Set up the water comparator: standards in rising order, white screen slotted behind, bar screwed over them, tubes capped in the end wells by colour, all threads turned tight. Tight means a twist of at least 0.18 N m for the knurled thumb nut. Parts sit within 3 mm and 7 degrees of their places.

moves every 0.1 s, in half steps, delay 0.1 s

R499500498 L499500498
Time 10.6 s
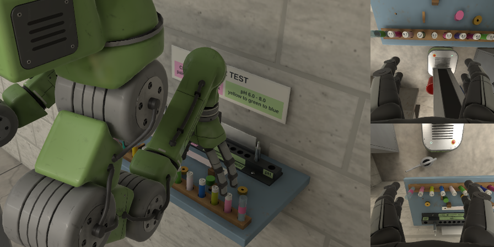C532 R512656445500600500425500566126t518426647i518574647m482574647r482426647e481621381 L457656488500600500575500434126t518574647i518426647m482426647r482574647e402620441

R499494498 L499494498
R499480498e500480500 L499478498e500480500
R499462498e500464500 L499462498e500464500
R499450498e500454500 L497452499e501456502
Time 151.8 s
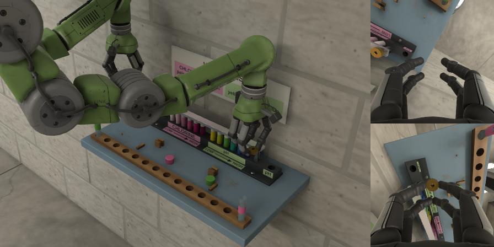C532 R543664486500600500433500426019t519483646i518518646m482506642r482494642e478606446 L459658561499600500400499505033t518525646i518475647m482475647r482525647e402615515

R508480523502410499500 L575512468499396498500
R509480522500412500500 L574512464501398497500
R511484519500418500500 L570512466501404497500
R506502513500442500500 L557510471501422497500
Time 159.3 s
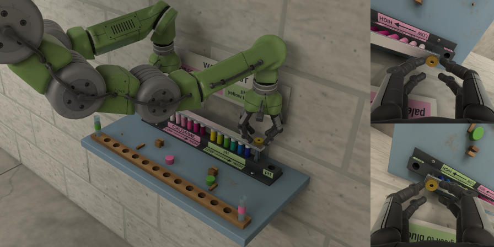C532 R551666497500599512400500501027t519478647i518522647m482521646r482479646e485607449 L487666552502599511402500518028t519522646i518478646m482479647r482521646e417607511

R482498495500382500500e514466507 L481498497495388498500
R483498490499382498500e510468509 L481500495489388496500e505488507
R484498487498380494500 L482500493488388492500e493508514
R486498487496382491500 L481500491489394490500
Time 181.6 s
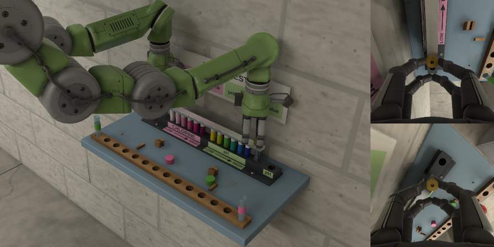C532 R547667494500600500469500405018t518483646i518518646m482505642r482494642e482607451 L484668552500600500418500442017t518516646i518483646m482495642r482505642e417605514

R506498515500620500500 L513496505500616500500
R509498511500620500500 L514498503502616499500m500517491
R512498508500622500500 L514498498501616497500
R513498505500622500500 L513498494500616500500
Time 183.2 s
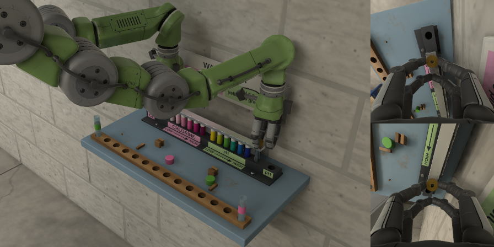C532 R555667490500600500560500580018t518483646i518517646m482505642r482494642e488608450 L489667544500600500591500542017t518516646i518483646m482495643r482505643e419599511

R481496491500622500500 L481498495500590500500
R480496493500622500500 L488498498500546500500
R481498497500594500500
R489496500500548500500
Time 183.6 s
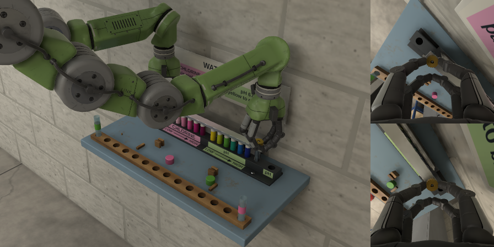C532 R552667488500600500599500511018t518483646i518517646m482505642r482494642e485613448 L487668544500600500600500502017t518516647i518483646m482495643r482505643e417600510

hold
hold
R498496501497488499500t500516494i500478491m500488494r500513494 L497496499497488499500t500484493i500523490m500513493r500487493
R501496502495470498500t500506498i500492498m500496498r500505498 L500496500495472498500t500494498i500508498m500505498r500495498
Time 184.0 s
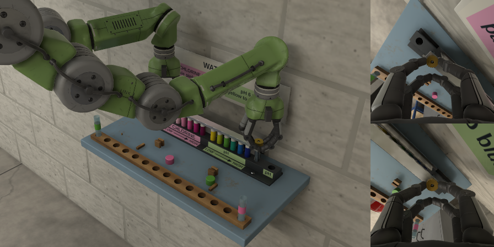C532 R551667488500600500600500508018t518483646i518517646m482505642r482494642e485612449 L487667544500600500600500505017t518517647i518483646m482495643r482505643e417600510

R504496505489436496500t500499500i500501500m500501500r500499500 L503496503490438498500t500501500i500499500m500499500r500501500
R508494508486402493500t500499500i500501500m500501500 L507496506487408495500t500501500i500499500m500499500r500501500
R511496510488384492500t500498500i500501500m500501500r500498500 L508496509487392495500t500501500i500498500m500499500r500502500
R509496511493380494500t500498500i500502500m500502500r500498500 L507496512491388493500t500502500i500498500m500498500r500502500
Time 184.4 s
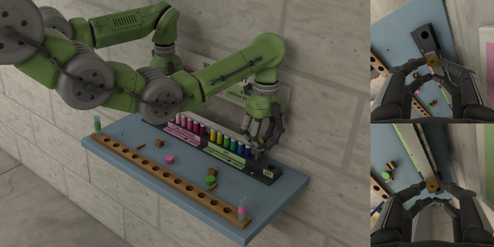C532 R554667489506600493577500564023t518481647i518520647m482507643r482492643e485611451 L490667545505600493581500559023t518519647i518480647m482493643r482508643e417600513

R505494511496382495500t500497500i500503500m500503500r500497500 L505496511496388495500t500504500i500496500m500493501r500507501
R503494512499382498500t500498499i500502499 L502496510499386498500t500503499i500497499m500489502r500510502
R499496513500384500500m500505501r500495501 L500496511500386500500i500498499m500489502r500510502
R497498514500384500500t500501500m500509502r500493502 L499498513500388500500i500501500m500492502r500508502
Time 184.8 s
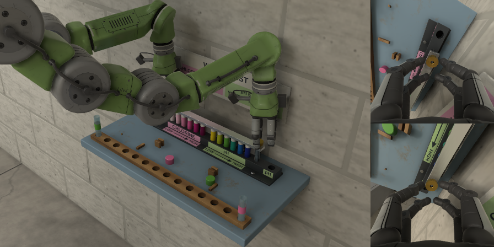C532 R555666492511599500503500600028t518478646i518522646m482510643r482489643e484612450 L491666548511599498513500599030t518522646i518477646m482484645r482516645e415605512

R493498514500382500500t500501501i500500501m500510503r500492503 L496500515500388500500i500501500
R491496515500380500500i500500501m500508503r500493503 L494496516500388500500m500497501r500503501
R488498512502380499500m500505502r500495502 L488498512500386500500
R484498509502382499500m500503501r500497501 L485498511502388499500
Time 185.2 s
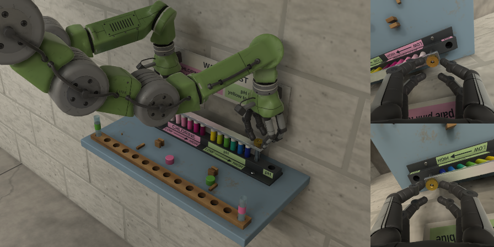C532 R554667496507599508427500568027t518479647i518522647m482520646r482480646e484611449 L490666551508599507437500578029t518522646i518478646m482479646r482521646e416606511

R481498506500384500500t500499500 L483500507502388499500
R482496503499382498500 L483496505500386500500
R482496499500382500500m500501500r500499500 L482496503499388498500
R481498497500382500500 L481498502499388498500
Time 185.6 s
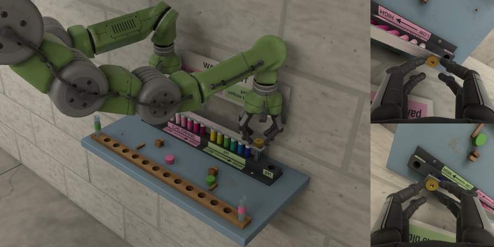C532 R551667497499599511400500490028t518478647i518522647m482521646r482479646e485609449 L487666552501599511400500508029t518522646i518478646m482479646r482521646e417606511

R482496495502382499500 L481500497495388498500
R481498491500380500500 L482498495489388496500
R484498487496380495500 L480500493488388492500
R486498487496382491500 L482500493489394490500
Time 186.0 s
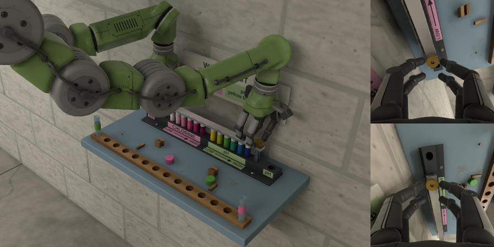C532 R548667495492600506442500418028t518478647i518522647m482522646r482478647e486605450 L484667552497600504425501434029t518522646i518478646m482478646r482521646e417605513

R487500484496382486500 L486502493492432492500
R489498485497390484500 L491498495496474495500
R493500488497428488500
R498498494498472494500 L497498499500500500500
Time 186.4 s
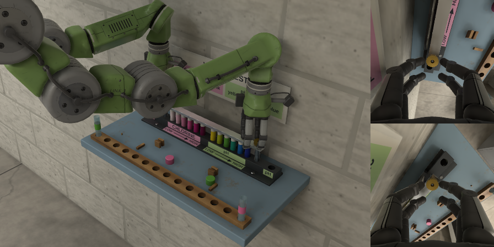C532 R546667492499600500510500400028t518478647i518522647m482522646r482478647e482607449 L483667550500600500449500414029t518522646i518478646m482478646r482521646e415608513

hold
R498498501
hold
hold
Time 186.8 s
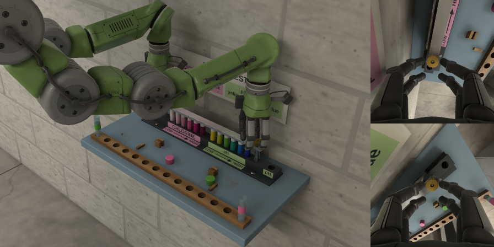C532 R547667492500600500512500401028t518478647i518522647m482522646r482478647e482607450 L483667551500600500449500414029t518522646i518478646m482478646r482521646e415607513

R496498500t500507500i500494500m500495500r500505500 Lt500496500i500505500m500505500r500495500
Rt500512500i500489500m500489500r500511500 L495500498t500490500i500511500m500510500r500490500
Rt500505498i500494498m500494498r500506498 Lt500489500i500511500m500510500r500490500
R497500499t500510495i500483493m500486494r500515494 Lt500495498i500509497m500508497r500492497
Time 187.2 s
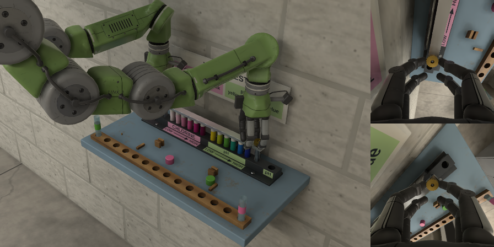C532 R547667492500600500512500401021t518482648i518519648m482514646r482486646e482607450 L483667551500600500449500414020t518517647i518482648m482486646r482514646e415608513

Rt500519489i500470483m500476486r500524486 Lt500487493i500523488m500518490r500482490
Rt500524487i500465480m500473484r500527484 Lt500478487i500535479m500527482r500473482
Ri500466481m500480488r500520488 Lt500477488m500523486r500477486
R496496502502508499500t500525488i500464481m500479488r500521488 L497498499500508500500t500475488i500535480m500523487r500477487
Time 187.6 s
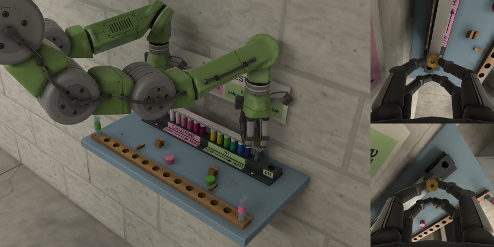C532 R547668492500600499512500401017t518484646i518517646m482505641r482495641e482607450 L483668551500600500449500414017t518517645i518484646m482495641r482505641e415608513

R498496505502546499500 L502496504500550500500r500478488
R498496512500586500500 L506496508500594500500
R502496514500608500500 L511498510500618500500r500478487
R504496515500614500500 L514498507500624500500
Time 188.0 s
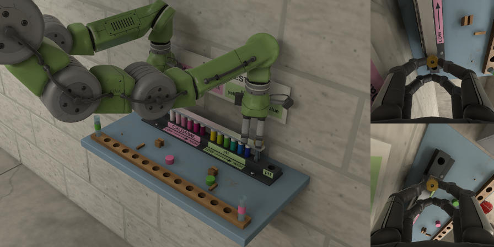C532 R547668494500600500462500407017t518484646i518517646m482505641r482495641e483608451 L485668552500600500411500454017t518517646i518484646m482495642r482505642e417604514

R507496512500614500500 L514496503500624500500
R509496511500614500500 L514496498499622498500
R512496508499614498500 L515498494499622498500
R512496503499614498500 L513496490500622500500
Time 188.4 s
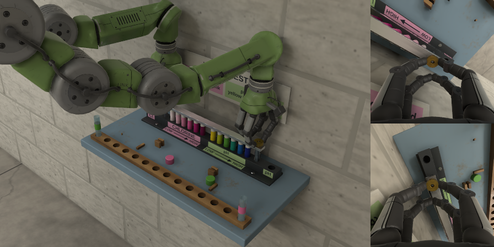C532 R550668497500600500407500464017t518484646i518517646m482505641r482495641e485606453 L489668552500600500408500539017t518517646i518484646m482495642r482505642e421598516

R513496501500616500500 L510496487502622499500
R514496496500616500500 L506496484500622500500
R512496493499614498500 L503496481500622500500
R509496492499614498500 L500496480499622498500e505488496
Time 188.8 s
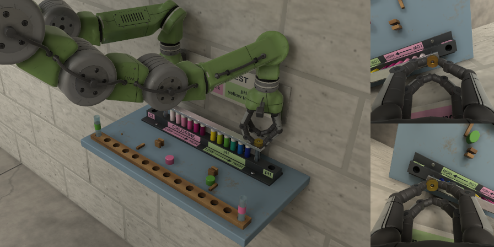C532 R553668496500600500410500545017t518484646i518517646m482505641r482495641e488604454 L491668550499600500471500596017t518517646i518484646m482495642r482505642e423595515

R508494488500614500500 L496496480499624498500e499496494
R504496485500614500500e509492501 L491496480500624500500e496496491
R502496484500614500500e505506496 L486496482502622499500e493502490
R499496483500614500500 L483496486500624500500
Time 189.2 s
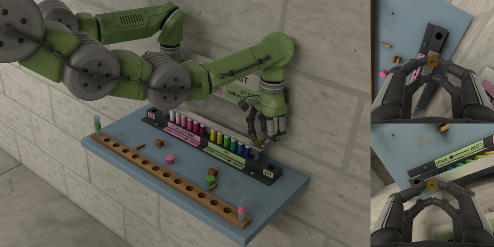C532 R555668494500600500462500592017t518483646i518517646m482505641r482495641e489603453 L491668546500600500546500589017t519517646i518483646m482495642r482505642e422595513

R497496482500614500500 L480496489500624500500
R493496483499616498500 L479498492500618500500
R488496483499616498500 L486498493500576500500
R486496487500608500500 L495498489498532501500
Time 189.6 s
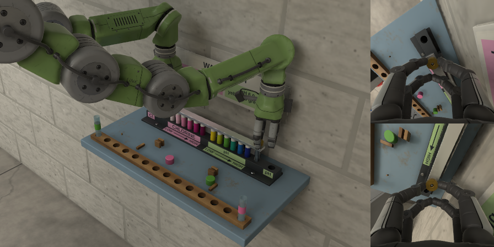C532 R554668491500600500550500587017t517483646i518516646m482505641r482495641e488608450 L488667545500600501597500524015t520516646i518485645m482495642r482505642e418597511

R493496488500570500500
R499496492500528500500
hold
Li501534481
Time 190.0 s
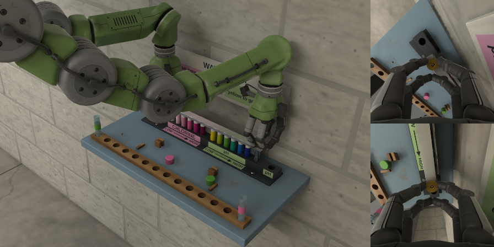C532 R554668490500600500574500567017t517483646i518516646m482505641r482495641e487609450 L487668545500600500598500521015t520515645i518485645m482495642r482505642e418596511

Rt502526487i499466481m500479488 Li501534481
Ri499466481 Li501534481
Ri499466481 Li502534481
Ri498466481 Li502534481
R498496496t501520491i499473487m500484491r500517491 Lt499482491i501527487m500517490r500482490
Rt500507498i500490497m500494498r500506498 L501496487t500494498i501510497m500506497r500494497
R498494496t500499500i500501500m500501500r500499500 Lt500501500i500499500m500499500r500501500
Rt500499500i500501500m500501500 L499496487t499501500r500501500
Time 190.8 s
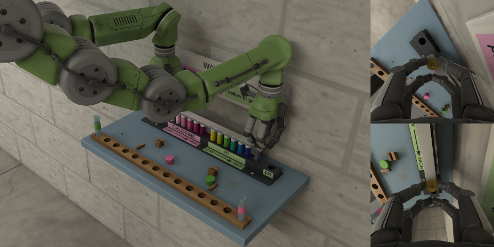C532 R554667490500600500574500567019t518482647i518516646m482506642r482494642e487609450 L488667545500600500598500521017t521517646i518483646m482494642r482506642e418596511

Rt500499499i500501499m500501499r500499499 Lt499501499i500500499m500499500r500501500
Rt500498500i500501500m500502500r500498500 Lt500501499i500500499m500498500r500502500
Rt500497500i500502500m500503500r500497500 L496498500t500505500i500496500m500492501r500508501
Rt500498500i500502500m500502500r500498500 Lt499508501i500493500m500487503r500513503
